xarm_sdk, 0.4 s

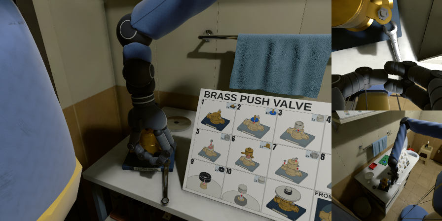R 525 -41 880, -3 -10 -99, 0 -100 10, 0, tips 0 -9 157, 15 5 159, -15 6 159. Camera 69 -281 1276, 84 36 -42, 37 -93 -4
arm.set_servo_cartesian([525.4, -41.2, 879.7, 174.3, 1.8, 0.0])
arm.set_gripper_position(0)
arm.move_thumb(0.0, -9.4, 157.4)
arm.move_index(15.2, 5.2, 158.5)
arm.move_middle(-15.2, 6.3, 158.9)

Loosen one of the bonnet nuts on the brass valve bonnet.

arm.set_servo_cartesian([530.3, -54.4, 865.3, 173.5, -3.3, 12.6])
arm.set_gripper_position(103)
arm.move_thumb(0.0, -20.9, 158.5)
arm.move_index(15.2, 20.0, 160.0)
arm.move_middle(-15.2, 19.8, 160.0)
